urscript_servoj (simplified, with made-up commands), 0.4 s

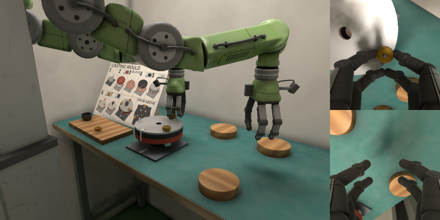R joints 38 -33 85 47 138 122 -114, 372 -429 140, 0 0 -100, -84 -55 0, 49, tips 18 -33 147, 18 33 146, -18 33 147, -18 -32 147. L joints -38 5 58 28 36 -111 -91, 464 -105 107, 0 0 -100, 97 25 0, 23, tips 18 20 146, 18 -20 146, -18 -6 141, -18 7 141. Torso joints 794. Base. Camera -304 -528 406, 81 50 -30, 52 -85 -2
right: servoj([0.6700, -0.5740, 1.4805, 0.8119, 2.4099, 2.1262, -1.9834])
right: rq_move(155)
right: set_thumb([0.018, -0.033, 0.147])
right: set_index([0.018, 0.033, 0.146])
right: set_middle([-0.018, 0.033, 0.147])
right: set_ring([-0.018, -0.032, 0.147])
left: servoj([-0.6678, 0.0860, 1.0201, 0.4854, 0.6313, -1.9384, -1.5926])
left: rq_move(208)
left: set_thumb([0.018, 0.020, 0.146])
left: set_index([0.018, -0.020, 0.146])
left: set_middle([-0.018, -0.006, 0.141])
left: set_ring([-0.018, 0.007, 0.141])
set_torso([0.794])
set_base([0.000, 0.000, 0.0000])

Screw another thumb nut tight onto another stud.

right: servoj([0.6718, -0.5733, 1.4800, 0.8112, 2.4108, 2.1258, -1.9848])
right: rq_move(154)
right: set_ring([-0.018, -0.033, 0.147])
left: servoj([-0.6745, 0.0834, 1.0119, 0.5056, 0.6397, -1.9580, -1.7429])
left: rq_move(243)
left: set_thumb([0.019, -0.010, 0.132])
left: set_index([0.018, 0.020, 0.125])
left: set_middle([-0.018, 0.016, 0.128])
left: set_ring([-0.018, -0.016, 0.129])
set_base([0.000, 0.000, -0.0001])
